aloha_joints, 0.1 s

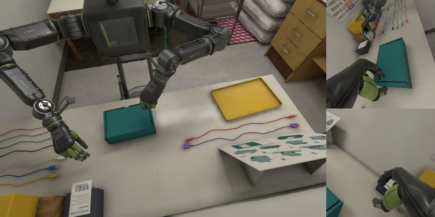R joints 115 47 -138 94 -14 -5 137, 619 -200 127, 32 35 -88, 86 28 42, 41, tips 15 19 125, 23 75 125, 7 75 126, -10 40 66, -21 39 59. L joints 84 48 -77 113 85 -62 8, 455 90 139, 0 0 -100, -54 84 0, 23, tips 15 -28 124, 23 -66 126, 6 -66 125, -10 -41 66, -21 -39 60. Torso joints 351. Base. Camera 870 105 755, -52 5 -85, 17 98 -5
[1.463, 0.829, -1.347, 1.966, 1.476, -1.088, 0.140, 0.24, 0.015, -0.028, 0.124, 0.023, -0.066, 0.126, 0.006, -0.066, 0.125, -0.010, -0.041, 0.066, -0.021, -0.039, 0.060, 2.011, 0.829, -2.417, 1.647, -0.240, -0.093, 2.388, 0.43, 0.015, 0.019, 0.125, 0.023, 0.075, 0.125, 0.007, 0.075, 0.126, -0.010, 0.040, 0.066, -0.021, 0.039, 0.059, 0.351, 0.000, 0.000, 0.000]

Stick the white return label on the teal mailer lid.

[1.449, 0.840, -1.327, 1.897, 1.581, -1.096, -0.059, 0.24, 0.015, -0.028, 0.125, 0.023, -0.066, 0.126, 0.006, -0.065, 0.125, -0.010, -0.041, 0.066, -0.021, -0.039, 0.059, 2.008, 0.830, -2.432, 1.722, -0.215, -0.326, 2.307, 0.43, 0.015, 0.019, 0.125, 0.023, 0.075, 0.125, 0.007, 0.075, 0.126, -0.010, 0.040, 0.065, -0.021, 0.039, 0.059, 0.351, 0.000, 0.000, 0.000]
